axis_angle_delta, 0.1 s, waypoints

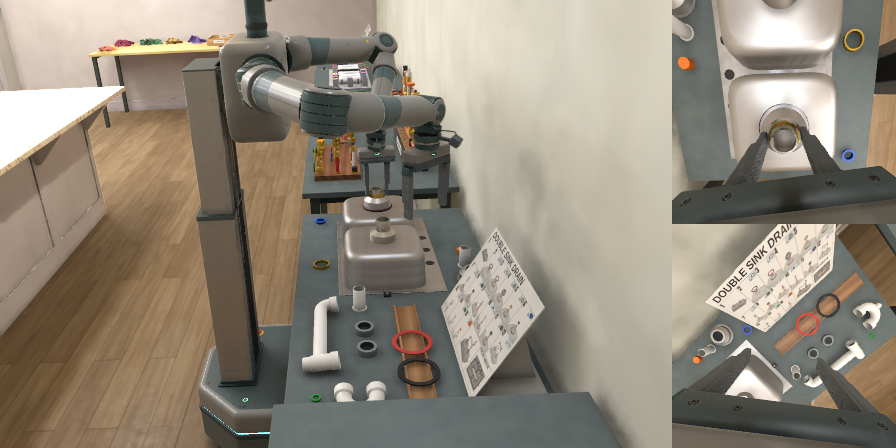R 504 -410 359, 0 0 -100, -78 -63 0, 119. L 415 167 179, 0 0 -100, -99 -11 0, 58. Base. Camera 275 -1852 984, -1 91 -42, 100 -1 -4

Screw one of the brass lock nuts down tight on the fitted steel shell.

right position: 0.0 0.1 0.0; rotation: -0.09 -0.25 -0.96 0.7
left position: 0.0 0.0 0.1; rotation: 0.02 -0.07 -1.00 2.7; gripper: 6.7
base: 0.0 -0.1 0.0
